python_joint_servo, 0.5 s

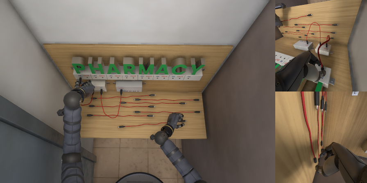R joints 13 13 -39 91 -46 -80 18, 532 -237 28, 12 -81 -57, 99 11 6, 17, tips 15 24 125, 16 69 125, 6 44 74, -10 40 66, -21 39 59. L joints 39 18 -4 103 21 -99 -125, 647 315 298, 85 41 -34, 3 61 79, 2, tips 16 -35 125, 16 -58 126, 7 -45 63, -10 -43 56, -22 -41 51. Torso joints 802. Base. Camera 190 21 1287, 39 1 -92, 2 -100 0
right.servo_j([0.225, 0.226, -0.682, 1.584, -0.803, -1.404, 0.317])
right.gripper.move(0.017)
right.move_thumb(0.015, 0.024, 0.125)
right.move_index(0.016, 0.069, 0.125)
right.move_middle(0.006, 0.044, 0.074)
right.move_ring(-0.010, 0.040, 0.066)
right.move_little(-0.021, 0.039, 0.059)
left.servo_j([0.679, 0.319, -0.076, 1.802, 0.361, -1.721, -2.173])
left.gripper.move(0.002)
left.move_thumb(0.016, -0.035, 0.125)
left.move_index(0.016, -0.058, 0.126)
left.move_middle(0.007, -0.045, 0.063)
left.move_ring(-0.010, -0.043, 0.056)
left.move_little(-0.022, -0.041, 0.051)
torso.move(0.802)
base.move(0.000, 0.000, 0.000)

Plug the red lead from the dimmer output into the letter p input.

right.servo_j([0.225, 0.226, -0.681, 1.588, -0.802, -1.406, 0.313])
right.move_index(0.015, 0.070, 0.126)
right.move_middle(0.006, 0.043, 0.074)
right.move_ring(-0.010, 0.040, 0.065)
left.servo_j([0.677, 0.294, -0.080, 1.832, 0.301, -1.769, -2.129])
left.gripper.move(0.007)
left.move_thumb(0.016, -0.032, 0.124)
left.move_index(0.015, -0.062, 0.125)
left.move_middle(0.007, -0.045, 0.064)
left.move_ring(-0.011, -0.043, 0.057)
left.move_little(-0.021, -0.040, 0.052)
torso.move(0.801)
